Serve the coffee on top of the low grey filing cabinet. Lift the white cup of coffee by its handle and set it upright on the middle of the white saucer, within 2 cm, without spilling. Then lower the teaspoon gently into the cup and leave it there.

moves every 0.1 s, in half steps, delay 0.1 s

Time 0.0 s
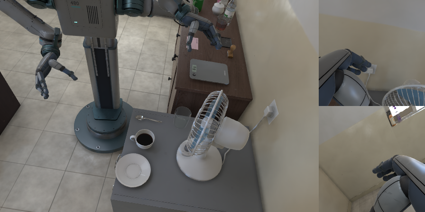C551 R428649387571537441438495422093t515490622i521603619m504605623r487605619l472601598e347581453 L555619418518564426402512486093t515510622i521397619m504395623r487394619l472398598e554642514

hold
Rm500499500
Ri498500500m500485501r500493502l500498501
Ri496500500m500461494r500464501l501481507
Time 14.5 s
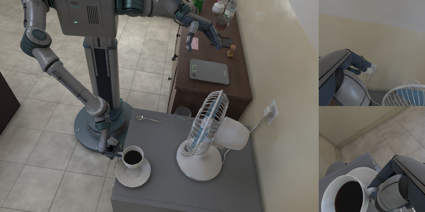C551 R483713352581552473447547430000t508548619i518549619m506537576r492529564l483531556e398638430 L555620418518564426402512486093t515510622i521397619m504395623r487394619l472398598e554642514

R493508486496504497500
hold
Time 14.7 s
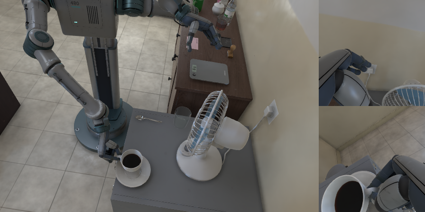C551 R483714349582550471446547430000t508548619i518549619m506537576r492529564l483531556e399641430 L555620418518564426402512486093t515510622i521397619m504395623r487394619l472398598e554642514

R499500498
hold
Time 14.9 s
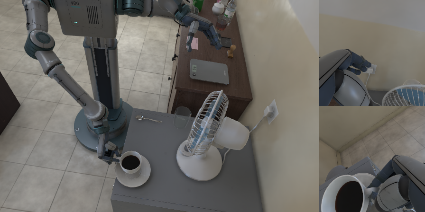C551 R482715348581550470446546430000t508548619i518549619m506537576r492529564l483531556e399641431 L555620418518564426402512486093t515510622i521397619m504395623r487394619l472398598e554642514

hold
hold
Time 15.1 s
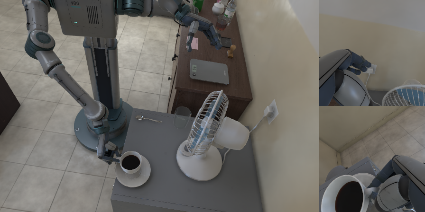C551 R482715348581550470446546430000t508548619i518549619m506537576r492529564l483531556e399642431 L555620418518564426402512486093t515510622i521397619m504395623r487394619l472398598e554642514

Rt517541468
hold
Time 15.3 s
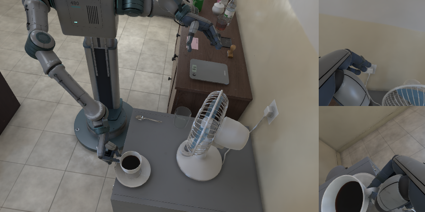C551 R482715348581550470446546430000t508548619i518549619m506537576r492529564l483531556e399642431 L555620418518564426402512486093t515510622i521397619m504395623r487394619l472398598e554642514

R502500499503500501500
R505502497505500502500
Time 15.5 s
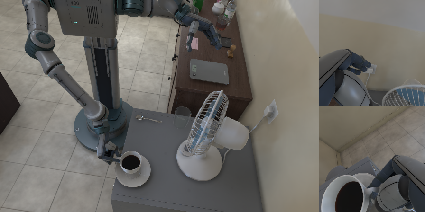C551 R482715348581550470446546430000t508548619i518549619m506537576r492529564l483531556e399642431 L555620418518564426402512486093t515510622i521397619m504395623r487394619l472398598e554642514

R506506495507500506500
R508512494510500506500
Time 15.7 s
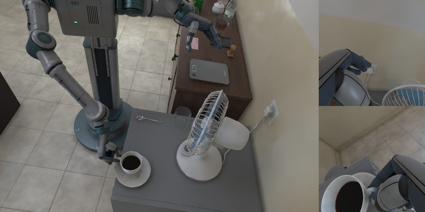C551 R483715348581551471445547431000t508548619i518549619m506537576r492529564l483531556e401642431 L555619418518564426402512486093t515510622i521397619m504395623r487394619l472398598e554642514

R509514496509500505500i507469480
R505514497506500504500
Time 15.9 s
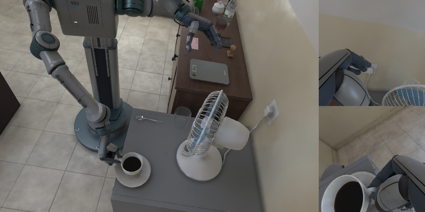C551 R483717347579555473444548432000t508548619i518549619m506537576r492529564l483531556e404644433 L555620418518564426402512486093t515510622i521397619m504395623r487394619l472398598e554642514

R502514499
R500512500
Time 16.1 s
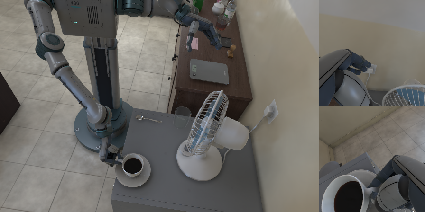C551 R484718347578557475443549434000t508548619i518549619m506537576r492529564l483531556e407646435 L555620418518564426402512486093t515510622i521397619m504395623r487394619l472398598e554642514

R500506500
hold
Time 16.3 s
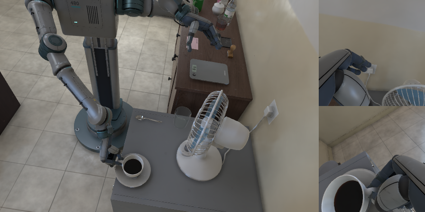C551 R484720347578557475443549434000t508548619i518549619m506537576r492529564l483531556e409647436 L555620418518564426402512486093t515510622i521397619m504395623r487394619l472398598e554642514

hold
hold
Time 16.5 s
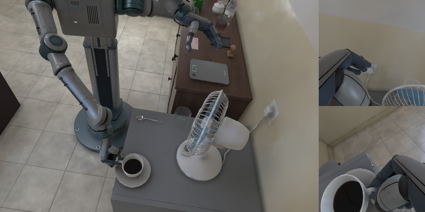C551 R484720347578557475443549434000t509548619i518549619m506537576r492529564l483531556e409647436 L555619418518564426402512486093t515510622i521397619m504395623r487394619l472398598e554642514

hold
hold
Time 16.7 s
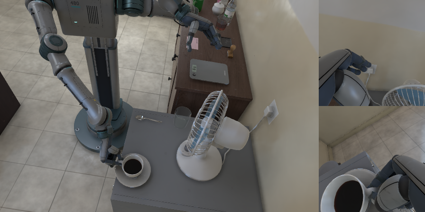C551 R484720347578557475443549434000t509548619i518549619m506537576r492529564l483531556e409648436 L555620418518564426402512486093t515510622i521397619m504395623r487394619l472398598e554642514

R498498501498500501500t515535476i506474485
R496498502496498502500t506515493i502490495m500499499r500500499
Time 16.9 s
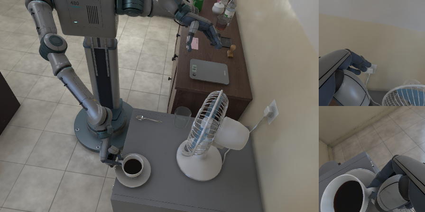C551 R484720347578557475443549434000t509548619i518549619m506537576r492529564l483531556e409648436 L555619418518564426402512486093t515510622i521397619m504395623r487394619l472398598e554642514

R496498500490492502500t500499500i500501500m500501500r500500501l500501500
R497496499483488506500t499497500i499502501m501500500r499500500l499500500
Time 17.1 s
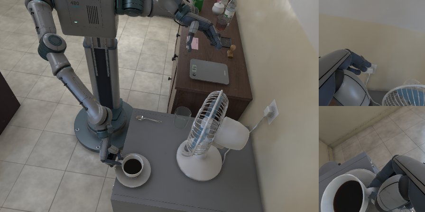C551 R484720347578557474443548433000t509547619i519550619m506537576r492529564l483531556e408647435 L555620418518564426402512486093t515510622i521397619m504395623r487394619l472398598e554642514

R498494501475484507500t499495500i497504501m500500499r500500499l500499500
R498498501471478509500t503482501i497516503m500500501r500500504l500500502
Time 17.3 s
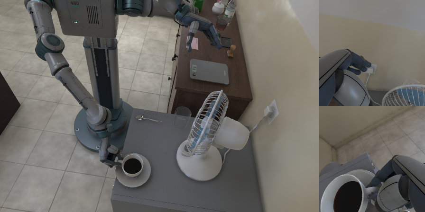C551 R484720347578557474445542428000t508545620i519552620m506537577r492529564l483532556e406646434 L555620418518564426402512486093t515510622i521397619m504395623r487394619l472398598e554642514

R500500500468474511500t505480502i496523503m500499506r500499506l500500506
R500500500466476512500t506482502i497519502m500500505r499501510l500501508
